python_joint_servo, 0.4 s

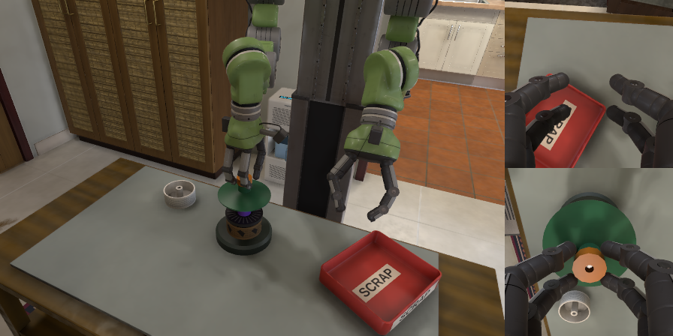R joints -18 15 53 47 115 153 135, 563 -38 1038, 0 0 -100, 100 -2 0, 23, tips 19 -19 147, 18 20 147, -18 20 147, -18 -20 146. L joints 2 -14 73 62 148 103 -122, 628 213 1082, 57 2 -82, 3 -100 0, 39, tips 18 27 146, 18 -27 147, -18 -27 147, -18 27 147. Torso joints 796. Base. Camera 1142 232 1467, -77 -34 -54, -41 91 2
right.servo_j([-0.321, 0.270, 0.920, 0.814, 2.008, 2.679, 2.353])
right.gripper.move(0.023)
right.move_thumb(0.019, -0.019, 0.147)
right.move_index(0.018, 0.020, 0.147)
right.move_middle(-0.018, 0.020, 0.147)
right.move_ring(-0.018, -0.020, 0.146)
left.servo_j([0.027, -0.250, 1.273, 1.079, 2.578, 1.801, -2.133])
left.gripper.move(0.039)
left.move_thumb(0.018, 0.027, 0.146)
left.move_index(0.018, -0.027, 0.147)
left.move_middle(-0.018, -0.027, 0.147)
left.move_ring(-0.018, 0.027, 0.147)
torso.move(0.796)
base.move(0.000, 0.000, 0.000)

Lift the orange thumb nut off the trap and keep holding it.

right.servo_j([-0.318, 0.267, 0.915, 0.828, 2.012, 2.683, 2.371])
right.gripper.move(0.012)
right.move_thumb(0.019, -0.014, 0.146)
right.move_index(0.018, 0.013, 0.146)
right.move_middle(-0.018, 0.014, 0.146)
right.move_ring(-0.018, -0.016, 0.145)
